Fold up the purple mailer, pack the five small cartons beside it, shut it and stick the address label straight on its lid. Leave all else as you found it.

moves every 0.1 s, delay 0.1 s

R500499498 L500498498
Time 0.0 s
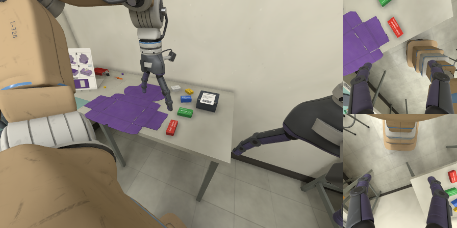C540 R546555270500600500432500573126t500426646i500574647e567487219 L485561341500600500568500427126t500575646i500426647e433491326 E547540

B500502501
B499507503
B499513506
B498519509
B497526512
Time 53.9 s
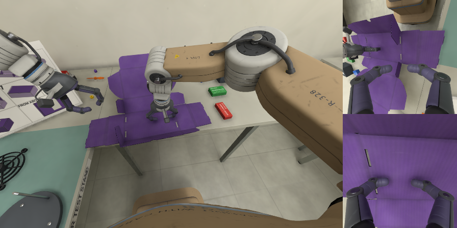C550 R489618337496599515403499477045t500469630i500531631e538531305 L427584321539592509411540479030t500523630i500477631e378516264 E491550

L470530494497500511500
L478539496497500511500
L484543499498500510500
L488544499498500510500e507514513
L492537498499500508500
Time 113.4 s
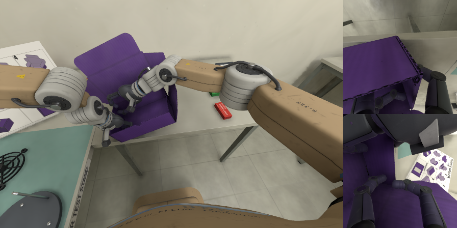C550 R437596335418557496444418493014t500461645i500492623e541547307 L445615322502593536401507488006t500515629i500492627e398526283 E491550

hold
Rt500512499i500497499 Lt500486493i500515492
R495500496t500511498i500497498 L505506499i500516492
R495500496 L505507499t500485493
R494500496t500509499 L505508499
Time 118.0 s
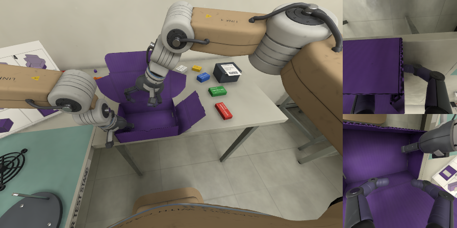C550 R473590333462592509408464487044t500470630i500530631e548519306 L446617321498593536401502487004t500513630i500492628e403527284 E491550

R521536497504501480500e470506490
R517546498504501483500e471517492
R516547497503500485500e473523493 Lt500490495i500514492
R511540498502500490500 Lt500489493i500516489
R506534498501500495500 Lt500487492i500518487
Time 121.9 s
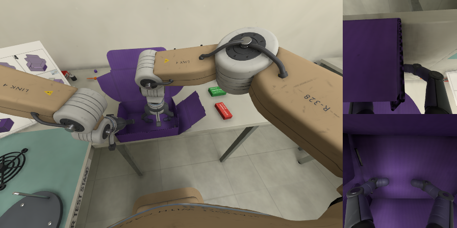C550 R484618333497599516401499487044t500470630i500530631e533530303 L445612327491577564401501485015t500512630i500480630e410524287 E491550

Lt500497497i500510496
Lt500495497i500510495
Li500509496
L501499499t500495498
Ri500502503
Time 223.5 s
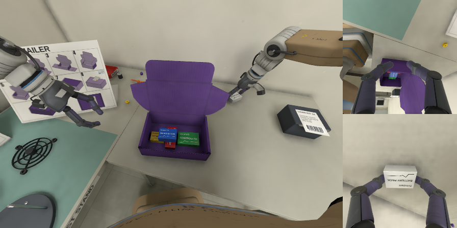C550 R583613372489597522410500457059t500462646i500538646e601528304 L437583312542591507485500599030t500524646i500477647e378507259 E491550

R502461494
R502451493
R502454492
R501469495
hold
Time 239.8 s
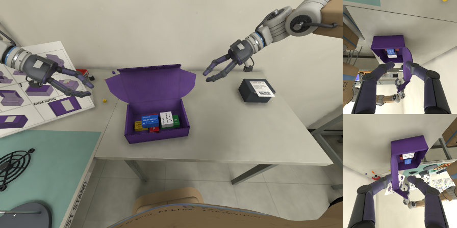C550 R535568349426566488508490401033t500475646i500525647e605512297 L426570333570571511484500599023t500520646i500480646e379514264 E491550

R507506501512492495500
R502501499
R501499499
R501499499500500499500
hold
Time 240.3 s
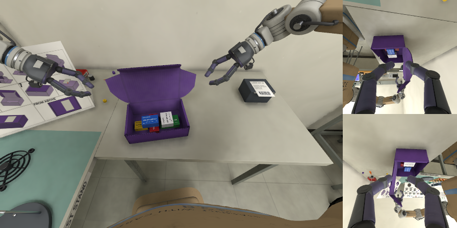C550 R537570350430571489515500401033t500475646i500525647e604509296 L426570333570571511484500599023t500520646i500480646e379514264 E491550

hold
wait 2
R499498498
R499498497
hold
hold
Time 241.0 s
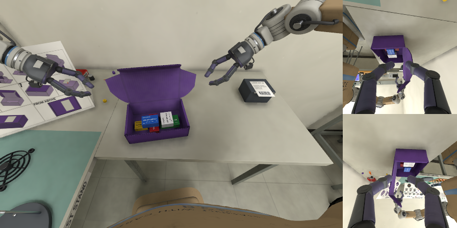C550 R537570349430571489515500401033t500475646i500525647e604509296 L426570333570571511484500599023t500520646i500480646e379514264 E491550

hold
R491501504500506500500t500501500i500497499e501510505 L506502516500506500500
R481504508500512500500t500506499i500491498e500514507 L514505531500510500500
R474506508500511500500t500502500i500497500 L525506530500509500500
R468505504500506501500t500506499i500491498 L532505519501507500500
R469503500500503501500t500501500i500499500 L531504507
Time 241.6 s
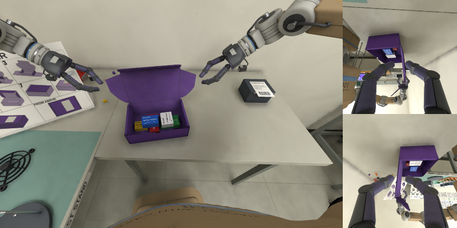C551 R528573353430571498502500400024t500479645i500520646e602514299 L433573343571571502496501600024t500520646i500480646e397517279 E491550

R473502499t500506499i500492498 L526503501t500494500i500505500
R484501498t500503501i500498502 L514501498
Rt500503501 L505499498t500494500
Rt500503501i500498502 Lt500494500i500505500
R501498499t500504500i500495500 Lt500494500i500505500
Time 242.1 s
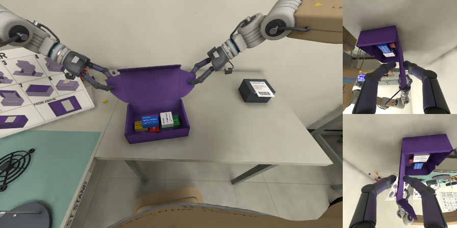C551 R518574353429571499500500400014t500484646i500515647e599515301 L442574345571571501498500600012t500514646i500485646e399518280 E491550

Rt500505500i500494500 L500499498t500494500i500505500
Rt500505500i500494500 Lt500494500i500505500
Rt500505500i500494500 Li500505500
Rt500505500i500495500 Lt500498499i500501500
Rt500502499i500496498 Lt500494497i500508496
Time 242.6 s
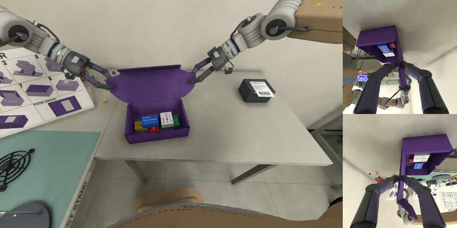C551 R519574353429570500500500400000t500491647i500508648e599515301 L442574345571570501498500600000t500507647i500490647e398518280 E491550

Rt500506496i500489494 Lt500490494i500515492
Rt500511494i500482490 Lt500486493i500519490
Rt500513494i500481490
hold
R500498498500501500500 L500499497500498500500t500488494
R500498493500508499500 L501499492500490500500
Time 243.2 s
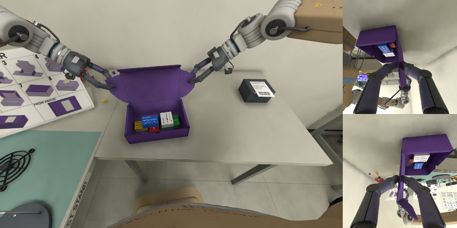C551 R518574353429570500500499400000t500492645i500506646e599515301 L443575345571571502497500600000t500506646i500491646e398518280 E491550

R499498488501516499500 L502499486499481500500
R497497485501520500500 L503498482500476501500
R496497486500520501500 L505498483500476501500
R494498487500521501500 L508498485500476500500
R493498487500521500500 L510498487500476499500e481505481
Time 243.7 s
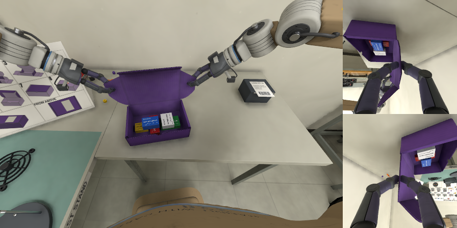C550 R518574348434571524466500406000t500492645i500506646e608515296 L444574339563572530457500590000t500506646i500492645e377522265 E491550

R491498488500520500500 L512498488501476499500
R489498489500519500500e487488504 L515498488500476499500
R488498489500520500500 L516498490500476500500
R488499490500520500500 L517498492500476500500
R487499492500520500500 L517499493500476500500i500516493
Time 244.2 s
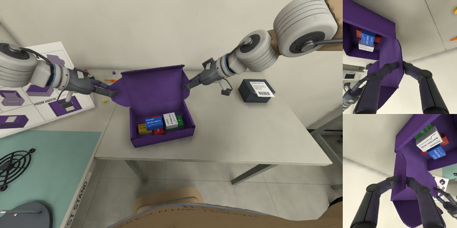C550 R514574344447571547433500426000t500492645i500507647e602509298 L449574334543571555422500562000t500507646i500493645e375520262 E491550

R486499493500520500500 L519499495500476499500
R486500493500519500500 L519499497500476500500
R485500494500520500500e445478504 L519499499500476500500
R485500496500520500500 L518500501500475500500
R485500497500520500500 L517500502500475500500e566470522
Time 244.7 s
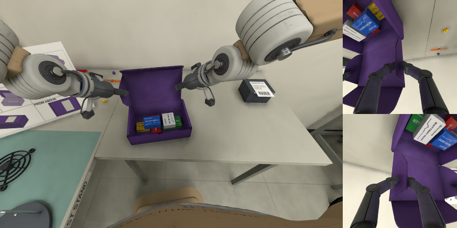C550 R508574342468571563410500455000t500492645i500507647e577498300 L456574334516571569402501522000t500506646i500492646e395509275 E491550

R485500498500520500500 L516500503500475501500e572466513
R487499499500517500500t500509496i500485492 L513500504500479501500t500490495i500514493e565472504
R497499498500503500500t500503499i500495498 L502499500500494501500t500497499i500505498e522483496
R508499497500488500500t500499500i500501500 L491499496500511501500t500501500i500500499
R515499498499479499500t500497500i500503500 L485499494500521500500t500503500i500498499
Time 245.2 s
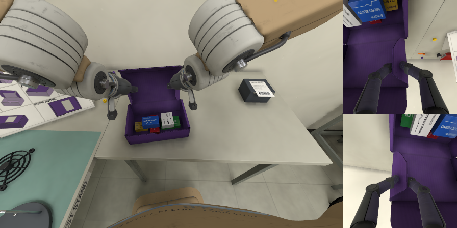C550 R506574342477570567405500468001t500490646i500508648e567496299 L458574335502570571400500503000t500507646i500490647e411498276 E491550

R517500501499477499500t500500499i500501500 L483500495499523500500t500500499i500500499
R517500503500476500500t500499500i500502500 L483500498499524500500t500501500i500498500
R515499505500476500500t500494500i500507500 L485499501500523500500t500507500i500494500e447525476
R512498506500478500500t500484500i500514499 L487498502500522500500t500516500i500488501e461521478
R510498505500481501500t500486500i500512499 L489499502500519500500t500513500
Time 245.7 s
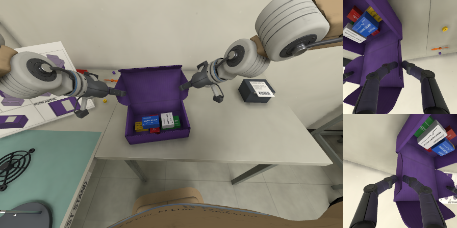C550 R513574343454571553424500435011t500485646i500513647e594505299 L451574334528571565408500540010t500513646i500487646e386507267 E491550

R506499503500489501500t500494500 L493499501501511500500t500507500i500493500
Ri500503500 L497499500500505500500t500501500
R500499499500499500500t500502500
hold
hold
R507497494491505503500t500494501i500507500 L495497492492495494500t500506500i500493500
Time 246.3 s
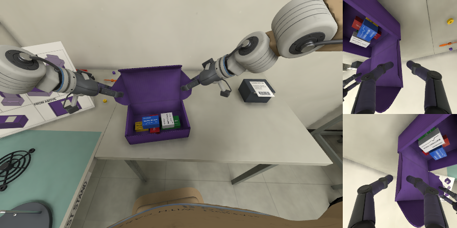C550 R515574345447571547434500425029t500477646i500522647e604511297 L449574335537571560415500553029t500523646i500478646e379512262 E491550

R514496489481509506500t500482501i500519500e511497492 L490496485484491488500t500518500i500482500
R516494487478510508500t500483500 L488495484482489486500t500518500i500482500
R516494489478511508500 L488494486481489486500
R515494496477511508500 L487493492480489486500t500504500
R512492503477510508500 L488492499481490486500
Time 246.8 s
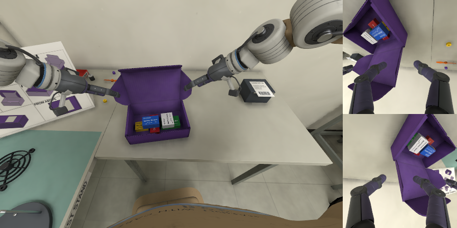C550 R522572340444577530424468443065t500459646i500540647e611511293 L444572328545577545411532533065t500542646i500460646e374513257 E491550

R510490510477511508500t500499500 L487491507480489485500
R509489515477511508500 L487489512480489485500
R506489517478510508500 L489489513481490486500
R505489516477511508500 L491489514481489486500
R499490514478511508500 L497490514481489486500
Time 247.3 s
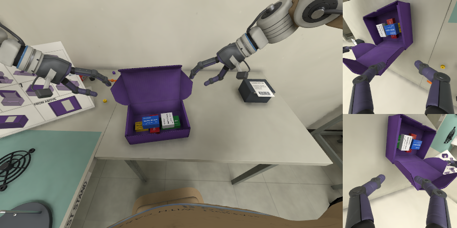C550 R527568346436577509424439479067t500458646i500541647e607513296 L437567333559576527421561498067t500542646i500459646e376515261 E491550

R493491513478511508500 L503491514481489486500
R488492512478511508500 L508491515481489486500
R485492511478511508500 L511492515481489486500
R485493510478511508500 L512493514482489486500
R485493509479510508500 L512493513483489486500
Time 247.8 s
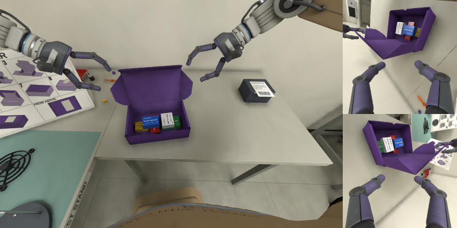C551 R521563353426567492434429523067t500458646i500541647e595517303 L440563341573566514444571458067t500542646i500459646e386517272 E491550

R490495505487506505500 L507495507490493491500
L503498501497498497500
hold
hold
hold
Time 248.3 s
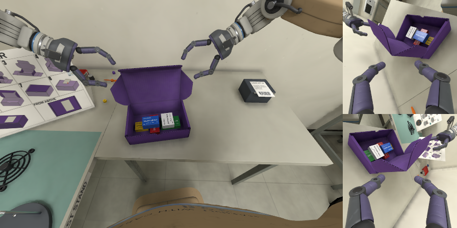C551 R518561355421560488440430539067t500458646i500541647e592518305 L443561344579560512455571445067t500542646i500459646e389519275 E491550

hold
hold
hold
L500499497
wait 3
R490499492500501501500 L514499497499500500500
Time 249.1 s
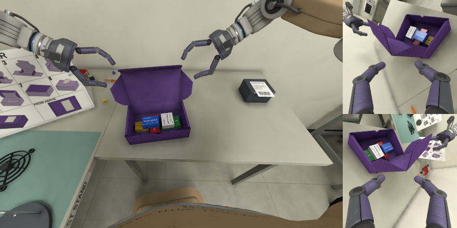C551 R518562355421561488440430539067t500458646i500541647e592518305 L443562344579560512455571446067t500542646i500459646e389519274 E491550

R480499487 L527499495
R481498484 L527499491e500505501
R486498484 L519498489e496504498
R488498487 L514497490500500499500e499503499
R489498490 L513498493e501504502
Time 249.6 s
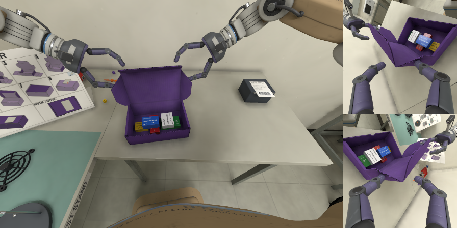C551 R510562349421560489441430539067t500457646i500541647e594522305 L454562341579560512455570445067t500542646i500459646e387521274 E491550

R489498492e496499501 L513498496e504502503
R488499493500500498500t500501500 L513499498500500502500
R489500494502499489500 L513500497499501512500
R490501494505498480500 L512502496499502521500
R494502492506498481500 L508502494500503520500t500499500
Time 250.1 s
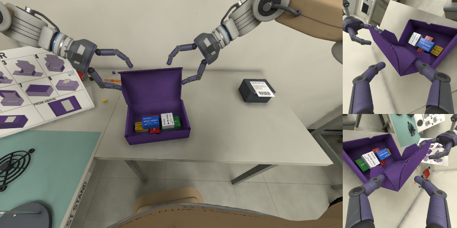C551 R504562346428568489433436537067t500457646i500541647e586514306 L460562339572569510447564445067t500543646i500459646e394515277 E491550

R497502489505497486500 L506502491501503514500t500499500
R500504484505495495500t500502501 L505504485504505506500
R501506479506492501500 L505506479506508501500
R503509474508490505500 L504508473509510497500t500499500
R504511471509488507500t500501500 L504511471510512496500
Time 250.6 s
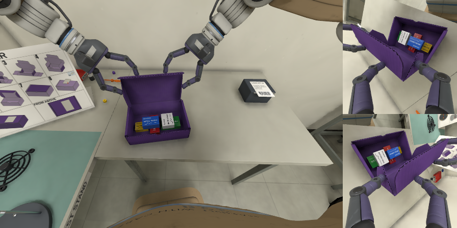C551 R504565339439579491422442523067t500458647i500542647e589513304 L462565333561579509432558455068t500542646i500458646e391514274 E491550

R505514471509487506500 L504514471510513497500
R504517473510487505500e522515496 L504517473511513498500
R504520475510487504500e518512496 L504520475511513499500
R503521477510487503500e513511497 L504521477511513500500i500502501
R503523480511487502500t500501499 L503523480511513501500
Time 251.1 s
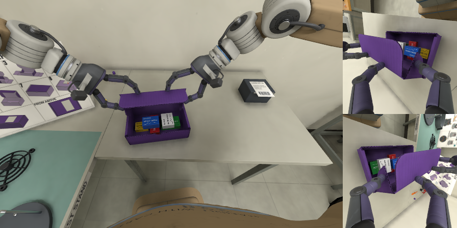C550 R506574325434574491426433493068t500458646i500543646e602520302 L464574319566574510427567485068t500542646i500457646e380522269 E491550

R502522482511488498500i500498500 L503522482509512504500t500498500e498504499
R502509489508492485500 L502509489503508517500
R502493497507495473500t500503500i500496500 L500494496498504527500
R501484502512491479500t500507500i500491500 L499491499497500521500t500495499i500507499
R499482504518482491500 L499496499499499509500t500494500i500509499
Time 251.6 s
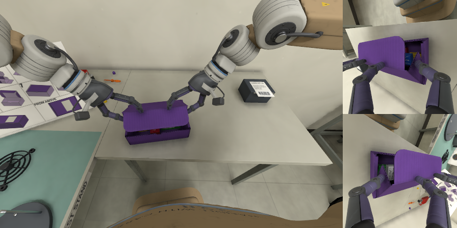C550 R507579320454589494417455469067t500459646i500542646e590510303 L464580313547588506412547502067t500541646i500457647e390513273 E491550

R496483504521477496500t500508499i500490499 Lt500502500i500502499
R493484502521476498500t500507499i500492499 L499499499i500502500
R493489500516480499500t500508499i500492499e493487494 Lt500504500
R496494499508490499500t500500501i500500501
Rt500499501 Li500503500
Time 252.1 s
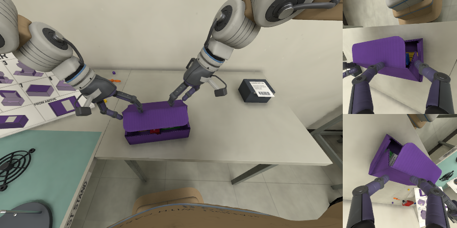C550 R505572322459591507434476429042t500470645i500528646e587502300 L464579313543590506410543501069t500542646i500457646e391512273 E491550

hold
R500499499500500500500 L500499499500500500500i500504500
R502499499498502500500
R504500500496505501500 L500499500
R500498499503498500500 Li500505500
R493496497513485499500
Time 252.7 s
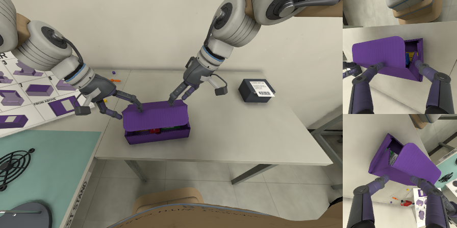C550 R506572322459591507432474431046t500468646i500531647e587502300 L464579313544590506410544502069t500542646i500457646e391512273 E491550

R487494494519477499500
R485494493520475499500 L500500500500499501500
R485495492520476499500 Li500505500
R484495490520476499500
R484495489520476499500e492492497
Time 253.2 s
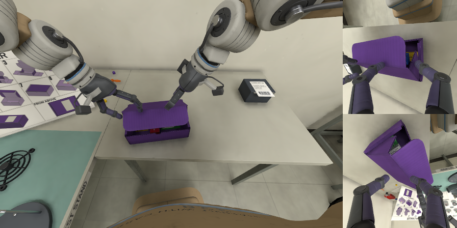C550 R500570320456588519463501407046t500468646i500531647e584499299 L464579313543590506410543501068t500542646i500458646e391511274 E491550

R485495488520476499500
R485496486520476499500 Li500506500
R484495485520476499500 L500500499
R489496489514483499500
R496498495506492500500
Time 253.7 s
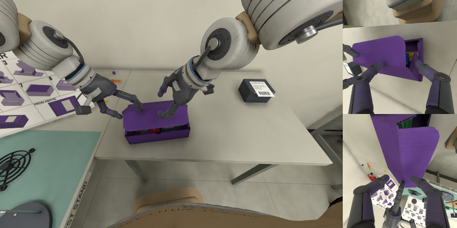C550 R490568313446579529510540409046t500468646i500531647e579495298 L464579313543590506410543501068t500542646i500458646e391512274 E491550

hold
Li500506501
hold
hold
Li500506500
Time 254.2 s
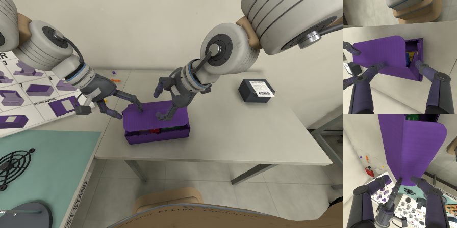C550 R489568313445579529514542410046t500468646i500531647e579496298 L464579313543590506410543501067t500542646i500459647e391512274 E491550

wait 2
R501499500
hold
Li500505499
R500498499
hold
R499504497
R497512494 Lt500498500i500506499
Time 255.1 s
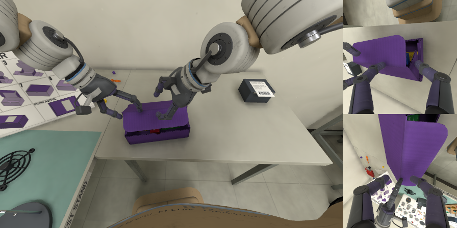C550 R489568313445579529513542410046t500468646i500531647e579496298 L464579313543590506410543501067t500542646i500459647e391512274 E491550

R496516493 L492495498505507497500t500488500i500513500
R497516493 L481490498512517493500
R497511494 L472491498516522491500t500496500i500502500
R499505496i500501500 L469498499517523491500t500496499i500507499
R500500498500501500500 L473504502516523492500t500492499i500511498
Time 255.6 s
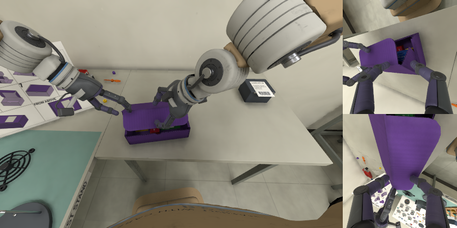C550 R488576310445579528513542410046t500468646i500531647e575499301 L456576313554584510418549530048t500533646i500469646e378516264 E491550

R501499499 L478507504516524494500t500499500i500500501
Ri500502500 L488509505517525498500t500495499i500506499
L498511505518524502500t500501501i500497501
L504513505518524505500
L506514505518524506500e510496511
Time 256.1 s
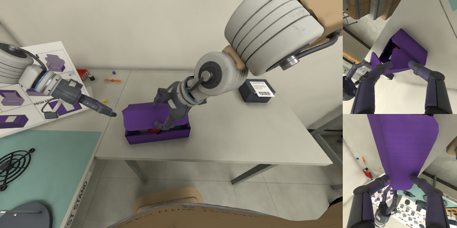C550 R488576310445579529513542410047t500468646i500531646e575499301 L448582316562578508446536576036t500527646i500475646e375521262 E491550

L506514505518523506500i500498500
L506514506518523506500
L509515505515520505500i500499500
L513518504512516504500
L512519503508509502500
